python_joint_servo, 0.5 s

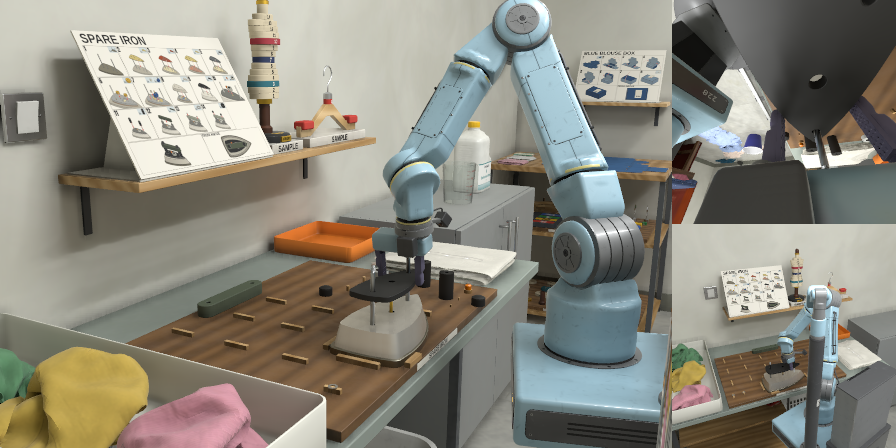R joints 56 27 62 140 -64 51 -40, 361 -59 132, -6 -16 -99, 96 -29 -1, 64. Torso joints 527. Base. Camera 223 1192 513, 22 -95 -22, -97 -23 0
arm.servo_j([0.979, 0.471, 1.081, 2.446, -1.124, 0.884, -0.693])
arm.gripper.move(0.064)
torso.move(0.527)
base.move(0.000, 0.000, 0.000)

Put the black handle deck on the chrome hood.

arm.servo_j([0.835, 0.570, 0.918, 2.487, -1.317, 0.790, -0.455])
arm.gripper.move(0.054)
